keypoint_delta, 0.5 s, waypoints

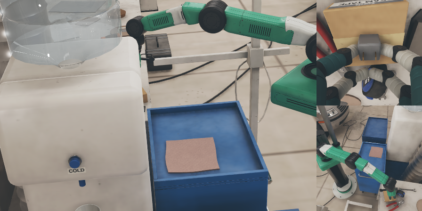R -187 953 1880, -25 97 -7, 26 0 -97, 23, tips 18 -18 147, 18 20 146, -18 6 142, -18 -7 142. Camera 970, -3 49 87, 100 6 0

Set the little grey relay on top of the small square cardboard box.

R500500500494500522506500477t500487500i500513500m500518503r500483503
